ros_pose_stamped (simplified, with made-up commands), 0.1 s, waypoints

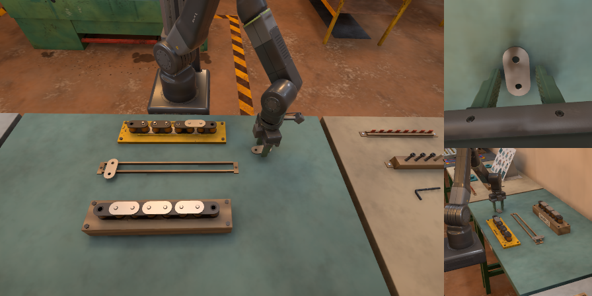R 379 319 16, 0 0 -100, 99 16 0, 45. Base. Camera 837 140 626, -60 5 -80, 2 100 5
pose: {position: {x: 0.3793, y: 0.3194, z: 0.0156}, orientation: {x: 0.649, y: 0.761, z: -0.001, w: 0.002}}
gripper: {position: 0.0453}
base: {forward: 0.0000, left: 0.0000, turn_left: 0.000}

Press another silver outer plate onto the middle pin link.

pose: {position: {x: 0.3786, y: 0.3197, z: 0.0134}, orientation: {x: 0.649, y: 0.761, z: -0.003, w: 0.001}}
base: {forward: 0.0004, left: 0.0000, turn_left: 0.000}
